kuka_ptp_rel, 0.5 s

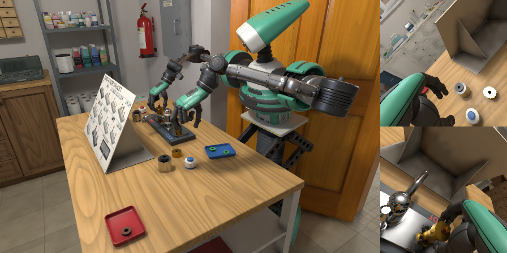R joints -24 101 40 129 70 -64 57, 486 -278 80, 0 1 -100, 100 -5 0, 31, tips 15 22 124, 24 69 125, 7 68 125, -10 41 57, -22 41 51. L joints 118 54 -88 108 -100 73 -138, 555 148 172, 0 0 -100, -97 26 0, 40, tips 15 -19 124, 24 -74 125, 7 -74 125, -10 -40 66, -21 -39 59. Torso joints 184. Base. Camera 904 801 519, -43 -79 -43, -87 49 -3

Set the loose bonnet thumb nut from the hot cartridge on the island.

R: PTP_REL {A1 1.55, A2 0.39, A3 0.96, A4 -0.50, A5 2.40, A6 -1.38, A7 -1.09}
R: GRIP(16.0)
R: SET_ring({ring_x 0.4, ring_y 2.3, ring_z -1.0})
R: SET_little({little_x -0.7, little_y 1.7, little_z -0.5})
